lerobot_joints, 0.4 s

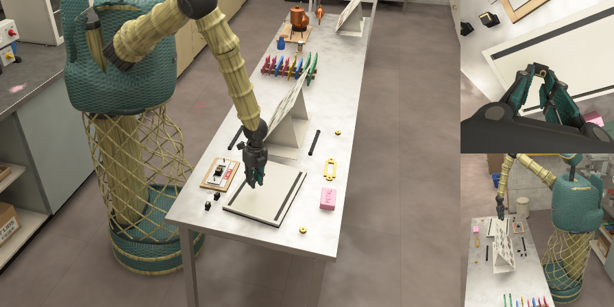R joints 133 27 -7 115 136 18 69, 610 -438 97, 1 0 -100, 79 62 1, 21. Torso joints 762. Base. Camera 734 -1677 1149, -14 79 -60, 99 17 -1
{"j1.pos": 132.8, "j2.pos": 27.4, "j3.pos": -7.3, "j4.pos": 114.7, "j5.pos": 135.9, "j6.pos": 17.7, "j7.pos": 69.1, "grip.pos": 19, "t1.pos": 762.1, "forward.pos": 0.0, "left.pos": 0.0, "turn_left.pos": 0.0}

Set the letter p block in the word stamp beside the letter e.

{"j1.pos": 133.8, "j2.pos": 18.1, "j3.pos": -13.6, "j4.pos": 128.1, "j5.pos": 139.0, "j6.pos": 3.9, "j7.pos": 102.3, "grip.pos": 11, "t1.pos": 762.1, "forward.pos": 0.1, "left.pos": 0.0, "turn_left.pos": 0.0}
